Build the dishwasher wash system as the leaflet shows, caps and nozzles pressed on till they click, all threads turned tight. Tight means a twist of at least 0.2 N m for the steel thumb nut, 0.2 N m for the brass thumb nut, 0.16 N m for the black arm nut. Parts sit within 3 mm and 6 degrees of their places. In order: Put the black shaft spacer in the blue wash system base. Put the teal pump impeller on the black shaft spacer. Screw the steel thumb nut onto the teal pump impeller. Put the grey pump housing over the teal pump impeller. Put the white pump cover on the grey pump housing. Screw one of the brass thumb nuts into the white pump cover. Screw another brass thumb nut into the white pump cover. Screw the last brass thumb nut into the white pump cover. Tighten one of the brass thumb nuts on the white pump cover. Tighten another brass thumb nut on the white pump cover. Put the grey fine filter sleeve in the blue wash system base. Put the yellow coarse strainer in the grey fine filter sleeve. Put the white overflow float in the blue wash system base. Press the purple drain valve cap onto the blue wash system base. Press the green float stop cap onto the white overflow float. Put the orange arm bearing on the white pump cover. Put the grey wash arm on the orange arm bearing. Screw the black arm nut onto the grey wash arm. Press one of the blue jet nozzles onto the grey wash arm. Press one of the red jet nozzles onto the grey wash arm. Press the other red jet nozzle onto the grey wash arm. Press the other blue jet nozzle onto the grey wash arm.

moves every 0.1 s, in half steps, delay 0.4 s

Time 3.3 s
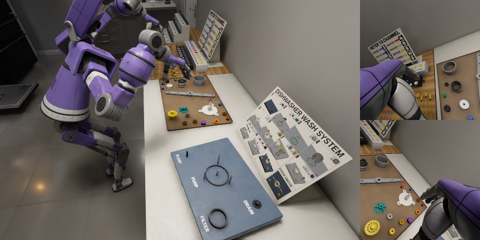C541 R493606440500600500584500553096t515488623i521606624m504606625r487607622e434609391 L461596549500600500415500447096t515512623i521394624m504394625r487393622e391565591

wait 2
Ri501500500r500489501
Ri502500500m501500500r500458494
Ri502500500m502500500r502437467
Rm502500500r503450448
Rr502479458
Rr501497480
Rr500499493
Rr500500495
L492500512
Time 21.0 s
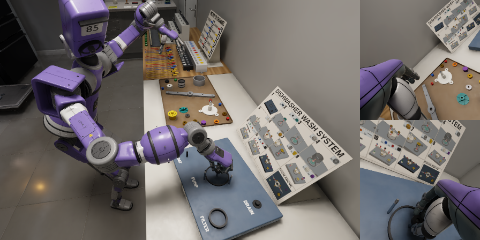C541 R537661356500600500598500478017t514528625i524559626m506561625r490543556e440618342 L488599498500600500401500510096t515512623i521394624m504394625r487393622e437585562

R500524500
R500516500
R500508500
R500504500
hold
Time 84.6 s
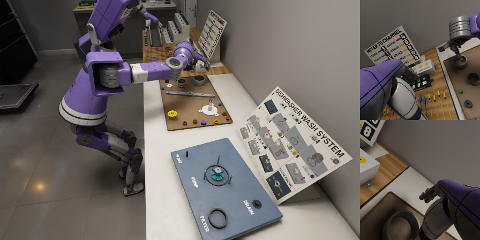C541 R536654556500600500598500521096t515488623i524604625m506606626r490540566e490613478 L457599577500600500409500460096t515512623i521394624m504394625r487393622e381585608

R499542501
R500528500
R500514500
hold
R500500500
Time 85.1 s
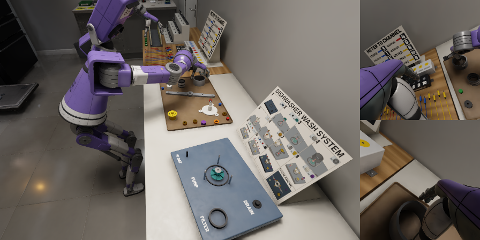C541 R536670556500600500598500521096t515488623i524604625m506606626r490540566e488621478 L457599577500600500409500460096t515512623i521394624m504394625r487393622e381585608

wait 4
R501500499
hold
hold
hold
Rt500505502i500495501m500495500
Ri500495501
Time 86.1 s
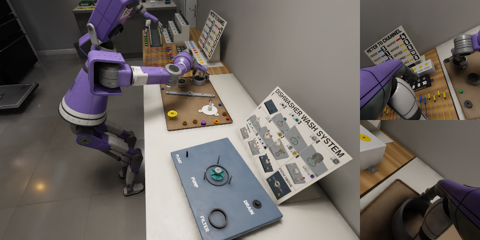C541 R536672556500600500598500521096t515488623i524604625m506606626r490540566e488622478 L457599577500600500409500460096t515512623i521394624m504394625r487393622e381585608

Ri500497500
Ri500506499m500496500
Rm500496500
Rm500496500
Rm500495500
Rm500495500
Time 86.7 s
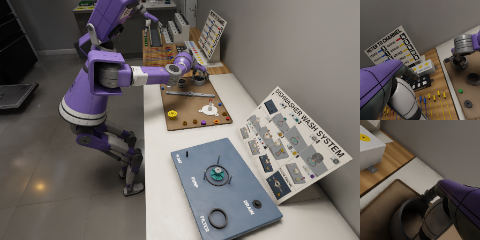C541 R536672556500600500598500521094t515491624i524598627m506601626r490540566e488622478 L457599577500600500409500460096t515512623i521394624m504394625r487393622e381585608

Rm500495500
Rm500495500
Rt500506502i500495502m500498500
Rt500512502i500492502m500497500r500501498
Rt500517503i500490502m500494500r500500497
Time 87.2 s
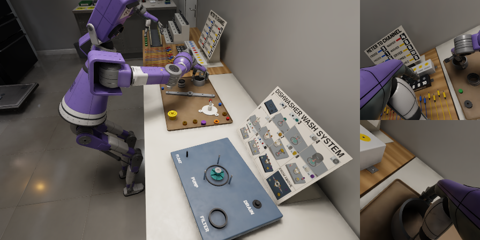C541 R536672556500600500598500521091t515492624i524604625m506594625r490540566e488622478 L457599577500600500409500460096t515512623i521394624m504394625r487393622e381585608

Rt500514502m500492500r500500497
Rm500490500r500500497
Rm500490499r500500497
R500498500r500500497
R500492500r500501497
R501482493
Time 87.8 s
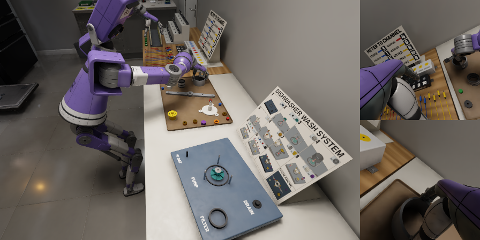C541 R536672556500600500598500521083t515497625i524596626m506595626r490540562e488622478 L457599577500600500409500460096t515512623i521394624m504394625r487393622e381585608

R504470477
R510464456r500501498e525486448
R516466428500498500500e534488423
R518472411e532492408
R520472403499498501500
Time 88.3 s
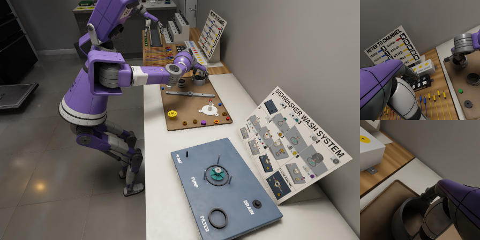C541 R536669555500600500598500521083t516497625i524596626m506595625r490541558e490621476 L457599577500600500409500460096t515512623i521394624m504394625r487393622e381585608

R520470400499496501500
R520472400t498511502r500501499
R520472403
R520472403500498503500e500484406
R521470398e495480404
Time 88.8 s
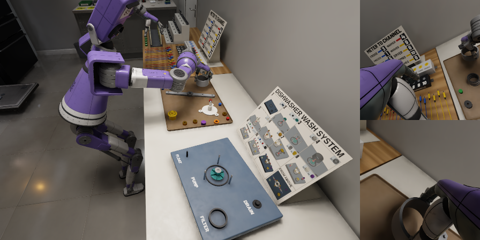C541 R540660533501600500597499523083t516497625i524596626m506595625r490542556e497619451 L457599577500600500409500460096t515512623i521394624m504394625r487393622e381585608

R521470398500496500500e489482410
R520470400t501512502i499498501m500490500e484486416
R520472400499498501500e480484420
R521470398499498501500e476482422
R520470400e473482428
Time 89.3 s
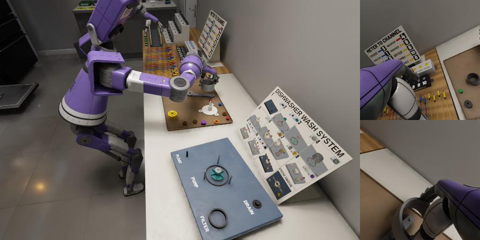C541 R546652506500600500597500525084t514496625i524596626m506595625r490543555e496615427 L457599577500600500409500460096t515512623i521394624m504394625r487393622e381585608

R520470400500498500500t499511501i500495500e471482434
R521470401e467482435
R520474403500498500500e465482440
R520480403499498501500
R516490415500498500500
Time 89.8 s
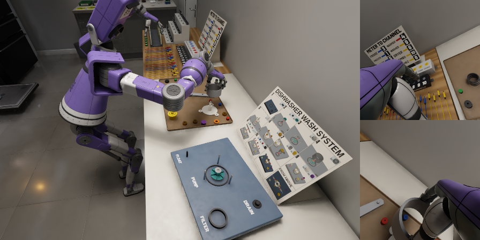C541 R551645479500600500596500527084t515497625i523598627m506595626r490543555e489611406 L457599577500600500409500460096t515512623i521394624m504394625r487393622e381585608

R515506433500498500500
R509514457
hold
hold
hold
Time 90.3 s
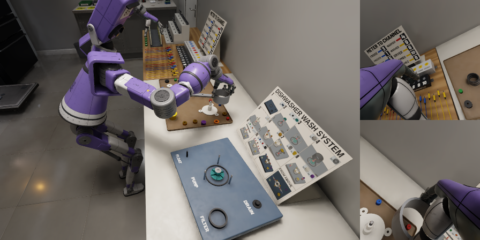C541 R556640455500600500596500529083t515497625i524595626m506594626r490543555e481608393 L457599577500600500409500460096t515512623i521394624m504394625r487393622e381585608

hold
B500500499
B501498492
B504495480
B507493465
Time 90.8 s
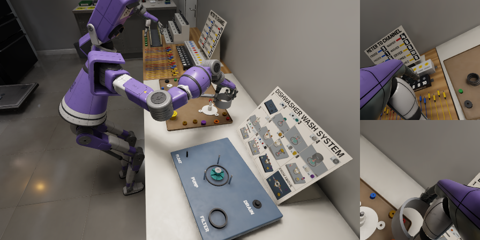C541 R556641451500600500596500529083t515497625i524595626m506594626r490543555e480608392 L457599577500600500409500460096t515512623i521394624m504394625r487393622e381585608

B510490452
B511487441
B512485434
R500500497 B513484428
B514484426
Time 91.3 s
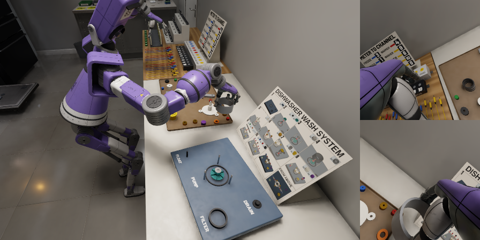C541 R556641433500600500598500520083t515497625i524595626m506594626r490543555e475608382 L470599568500600500405500469096t515512623i521394624m504394625r487393622e397585606

B514485428
B512486435
B510488443
B508490453
B507492465
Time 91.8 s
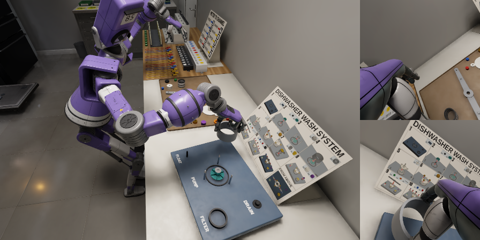C541 R549642389500600500600500496083t515497625i524595626m506594626r490543555e460608361 L497599541500600500400500492096t515512623i521394624m504394625r487393622e431585597

B504496480
Rt501510502i499498501
hold
hold
hold
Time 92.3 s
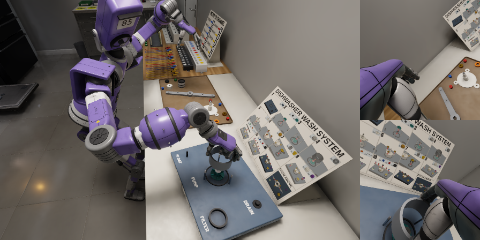C541 R537642357500600500598500478083t515497625i524595626m506594626r490543555e441608344 L513599515500600500401500510096t515512623i521394624m504394625r487393622e462585580

hold
hold
hold
R500520497t499510501
R500540494
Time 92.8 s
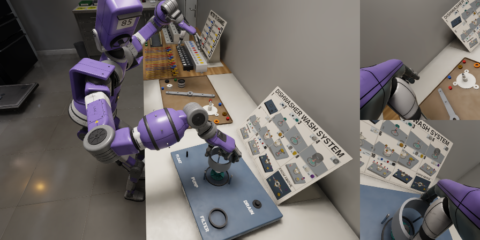C541 R536642357500600500598500478084t516497625i523596627m506594626r490543555e441608344 L513599516500600500401500510096t515512623i521394624m504394625r487393622e462585581

R498550493
R500544494500502500500
R500528497
R500508500
hold
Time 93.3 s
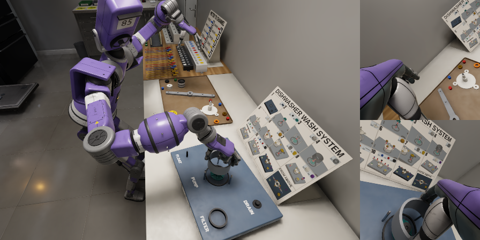C541 R536647357500600500598500478083t515497625i523596627m506594626r490543555e440609344 L513599516500600500401500510096t515512623i521394624m504394625r487393622e462585581

hold
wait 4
R503516503502500504500
R504534501503500511500t498510502
R503536500502500513500
R503528500502500510500
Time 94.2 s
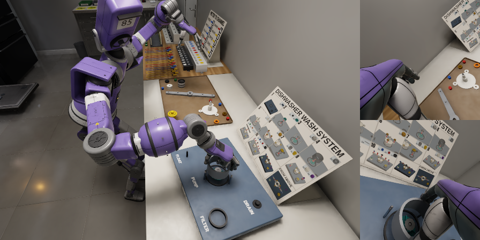C541 R536652356500600500597500477083t515497625i523596627m506594626r490543555e439611344 L513599516500600500401500510096t515512623i521394624m504394625r487393622e462585581

R500522500
R500518500
R503512500
R507504498
R507500498
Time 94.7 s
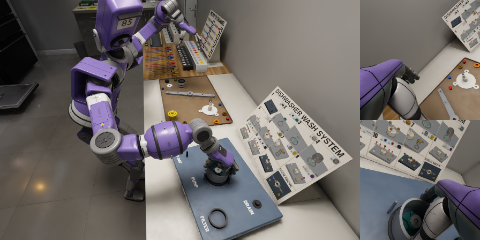C541 R537660356492600502597509477084t514496625i523596627m506594626r490543555e443613346 L513599516500600500401500510096t515512623i521394624m504394625r487393622e462585581

R506498500t501511502
R503500500498500496500
R497502500498500490500
R494504500498500487500
R494504500497500489500
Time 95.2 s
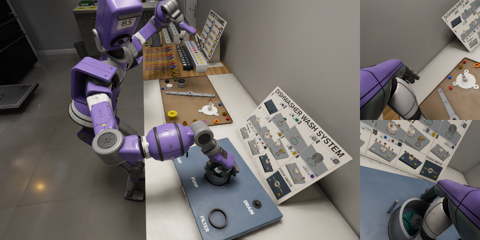C541 R538661356492600502597509477084t514495625i523596627m506594626r490543555e444614346 L513599516500600500401500510096t515512623i521394624m504394625r487393622e462585581

R494504500498500493500
R496506502
hold
hold
Rt500508501i500499500m500494500
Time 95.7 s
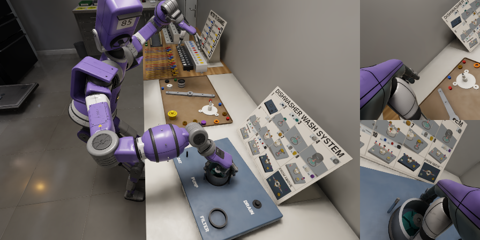C541 R537662356499600500597500477084t515495625i523595627m506593626r490543555e440614345 L513599516500600500401500510096t515512623i521394624m504394625r487393622e462585581

Rt500503500m500498500
Rt500499500i500501500m500501500
Rt500498500m500501500
Rt500498500i500502500m500502500
Rt500498500i500502500m500502500
Rt500497499i500503499m500506500r500499502
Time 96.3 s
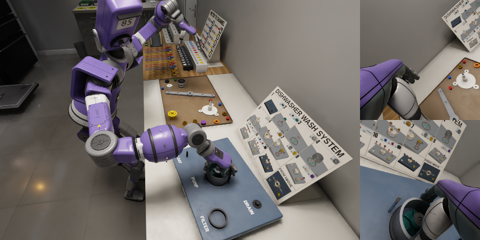C541 R537663356500600500597500477085t515496625i523596627m506595626r490543555e439614344 L513599516500600500401500510096t515512623i521394624m504394625r487393622e462585581

Rt500496499i500505499m500510500r500499505
Ri500506498r500497506
Ri501508497r500498506
Ri501504499r500499505
R500498500r500500504
R500494500
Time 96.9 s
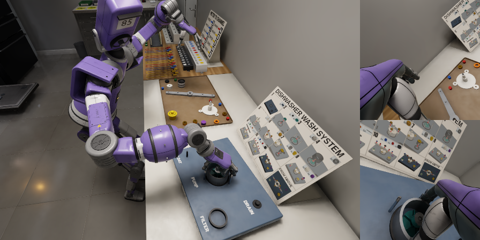C541 R537663356500600500597500477096t515489623i523601626m506604626r490542559e439614344 L513599516500600500401500510096t515512623i521394624m504394625r487393622e462585581

R500484500
R500470500
R500456500
R500448500
R500448500
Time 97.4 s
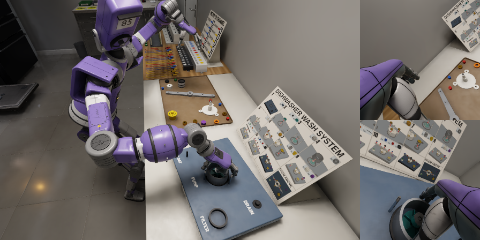C541 R537662356500600500597500477096t515488623i524606624m506606626r490540566e439614344 L513599516500600500401500510096t515512623i521394624m504394625r487393622e462585581

R500452500e506482500
R500472500e503486500
R501490499
hold
R500502500
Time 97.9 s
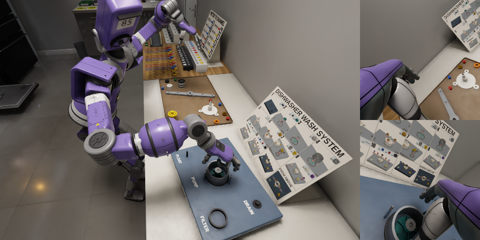C541 R536650357500600500597500477096t515488623i524606624m506606626r490540566e440610344 L513599516500600500401500510096t515512623i521394624m504394625r487393622e462585581

hold
hold
R501500523500492500500t500505501i500491501m500494499
R504502547500482500500t500510501i500486501m500489499
R506502572500472500500t500512501i500486501m500488500
R506502589500466500500t500513500i500488500m501487500
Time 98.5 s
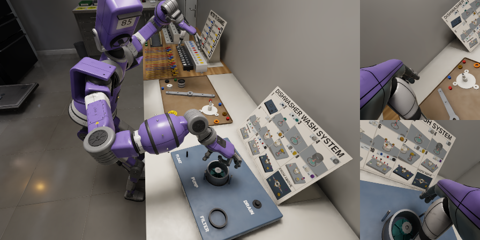C541 R537647356500600500597500477096t515488623i524606624m506606626r490540566e440610344 L513599516500600500401500510096t515512623i521394624m504394625r487393622e462585581

R507504597500464500500t500512500i500488500m501487500
R507504600500462500500t500512500i500489500m500488500
R507502600500460500500t500513500i500489500m500488500e538502518
R507502597500462500500t500511500i500495500m500490500
R507502600500462500500t500503500i500496500m500495500
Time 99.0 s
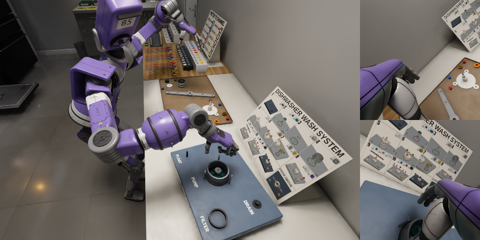C541 R538648373500600500600500499070t515504624i524587626m506590625r490540566e445612346 L513599516500600500401500510096t515512623i521394624m504394625r487393622e462585581

R507504600501462501500t501502500i500498500m500497500
R507504597501462501500t501502500i500497500
R507504600501462499500t501512498i499493499m500494499r500500498
R506502602501462499500t500501500i500499500m500499500r500500501
R506504602500462500500i500502500r500500501e552504547
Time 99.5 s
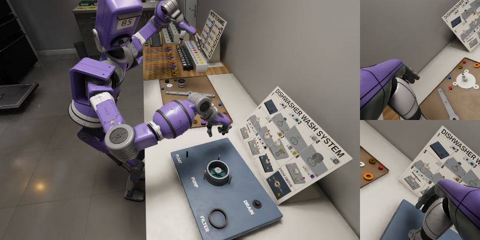C541 R540649400500600499594500535043t515518624i524575626m506575625r490540566e457614353 L513599516500600500401500510096t515512623i521394624m504394625r487393622e462585581

R508504599500462500500e551502551
R508502599500462500500t500498500e551504557
R507502600501462501500m500501500e549502560
R507504600500462500500
R506502602501462499500
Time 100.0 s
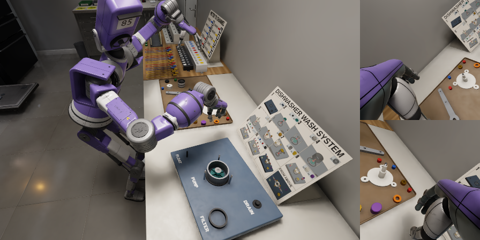C541 R542650428500600499575500566037t515521624i524573625m506573625r490540566e471616365 L513599516500600500401500510096t515512623i521394624m504394625r487393622e462585581

R506504599501462499500
R507504597500462500500
R507508592500466500500
R504516576500472500500
R503522554500480500500
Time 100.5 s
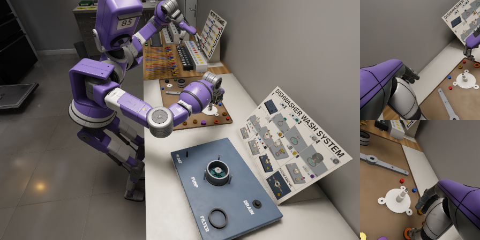C541 R544651455500600500547500588039t515520624i524574625m507574625r490540566e484617384 L513599516500600500401500510096t515512623i521394624m504394625r487393622e462585581

R502516528501490499500
hold
hold
R500500497500500500500
hold
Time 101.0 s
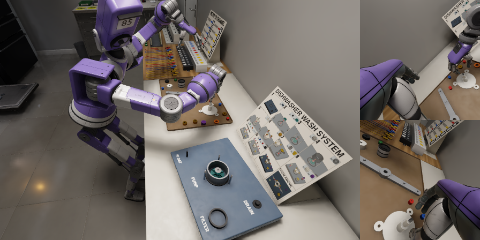C541 R545654474500600499523501597039t515520624i524574625m507574625r490540566e490618401 L513599516500600500401500510096t515512623i521394624m504394625r487393622e462585581

hold
R500536500
R500568500e494526500
R500574500e493530502
R501560499
R499546501
